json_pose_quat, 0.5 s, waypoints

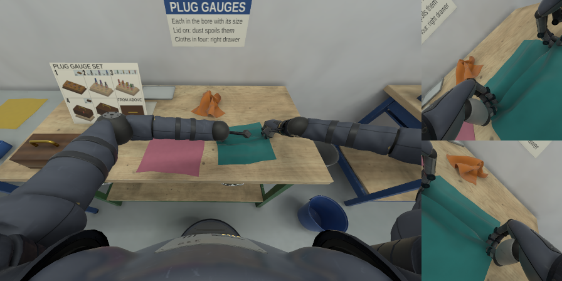R 555 -278 923, 2 0 -100, 99 17 2, 0, tips 16 42 122, 23 57 125, 5 57 124, -10 43 56, -22 42 51. L 536 -55 923, 1 0 -100, -99 11 -1, 0, tips 16 -43 122, 23 -56 125, 4 -55 124, -10 -43 56, -22 -42 51. Base. Head 0 54. Camera 124 -1 1492, 58 0 -81, 0 -100 0
{"right": {"position": [0.555, -0.278, 0.923], "rotation": [0.006, 0.645, 0.764, 0.006], "gripper": 0.000, "thumb": [0.016, 0.042, 0.122], "index": [0.023, 0.057, 0.125], "middle": [0.005, 0.057, 0.124], "ring": [-0.010, 0.043, 0.056], "little": [-0.022, 0.042, 0.051]}, "left": {"position": [0.536, -0.055, 0.923], "rotation": [0.002, -0.666, 0.746, -0.003], "gripper": 0.000, "thumb": [0.016, -0.043, 0.122], "index": [0.023, -0.056, 0.125], "middle": [0.004, -0.055, 0.124], "ring": [-0.010, -0.043, 0.056], "little": [-0.022, -0.042, 0.051]}, "base": [0.000, 0.000, 0.000], "head": [0.002, 0.949]}

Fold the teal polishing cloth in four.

{"right": {"position": [0.558, -0.278, 0.975], "thumb": [0.019, 0.065, 0.111], "index": [0.021, 0.044, 0.120], "middle": [0.005, 0.045, 0.118], "little": [-0.021, 0.042, 0.051]}, "left": {"position": [0.544, -0.053, 0.975], "rotation": [0.004, -0.666, 0.746, -0.004], "thumb": [0.018, -0.064, 0.112], "index": [0.021, -0.043, 0.120], "middle": [0.005, -0.043, 0.118], "ring": [-0.010, -0.044, 0.055], "little": [-0.021, -0.042, 0.051]}}
